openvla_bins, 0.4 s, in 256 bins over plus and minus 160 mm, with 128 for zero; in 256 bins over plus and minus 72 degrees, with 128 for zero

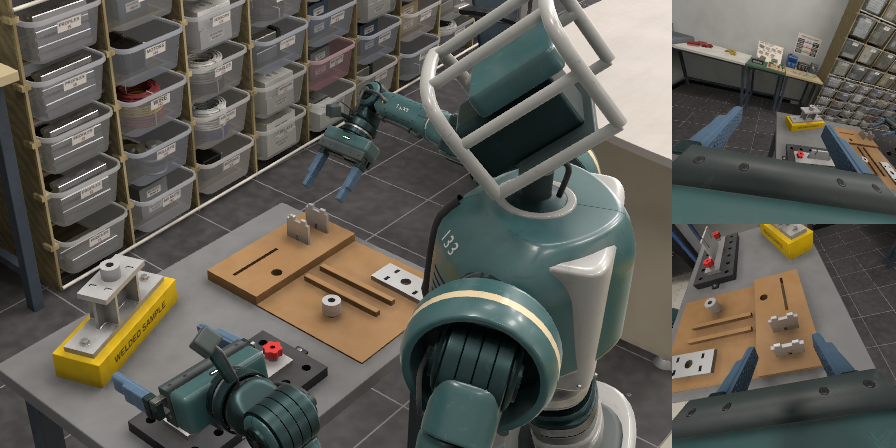R -22 -70 2023, -49 86 -15, -76 -34 55, 76. L -197 155 1178, -68 -22 70, 72 -40 57, 110. Base. Camera 1124, 0 -84 -54

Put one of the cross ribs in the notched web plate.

125 133 128 129 128 128 158 128 128 128 128 128 128 255 128 128 128
